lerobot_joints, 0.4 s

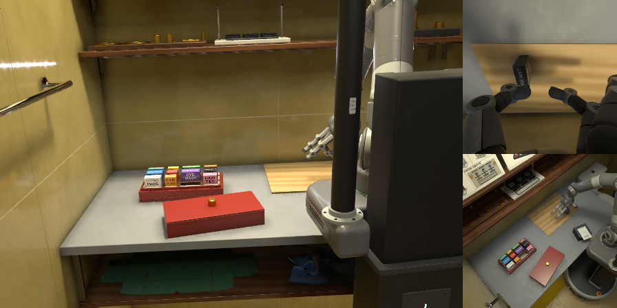R joints 31 15 24 124 -18 37 -92, 529 -72 114, 18 0 -98, 15 99 2, 31, tips 0 -28 158, 30 124 157, 0 26 160, -30 125 157. Torso joints 720. Camera -865 492 606, 95 -11 -31, -13 -99 -4
{"j1.pos": 31.3, "j2.pos": 15.1, "j3.pos": 23.9, "j4.pos": 124.1, "j5.pos": -18.5, "j6.pos": 37.0, "j7.pos": -92.3, "grip.pos": 20, "thumb_x.pos": 0.0, "thumb_y.pos": -28.0, "thumb_z.pos": 158.2, "index_x.pos": 30.3, "index_y.pos": 124.2, "index_z.pos": 157.3, "middle_x.pos": 0.0, "middle_y.pos": 26.0, "middle_z.pos": 160.4, "ring_x.pos": -30.3, "ring_y.pos": 124.8, "ring_z.pos": 156.9, "t1.pos": 719.7}

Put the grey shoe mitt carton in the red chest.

{"j1.pos": 38.5, "j2.pos": 15.1, "j3.pos": 25.2, "j4.pos": 124.4, "j5.pos": -15.3, "j6.pos": 35.3, "j7.pos": -105.5, "grip.pos": 20, "thumb_x.pos": 0.0, "thumb_y.pos": -28.0, "thumb_z.pos": 158.1, "index_x.pos": 30.3, "index_y.pos": 123.7, "index_z.pos": 157.3, "middle_x.pos": 0.0, "middle_y.pos": 26.6, "middle_z.pos": 160.5, "ring_x.pos": -30.3, "ring_y.pos": 125.0, "ring_z.pos": 156.8, "t1.pos": 719.7}
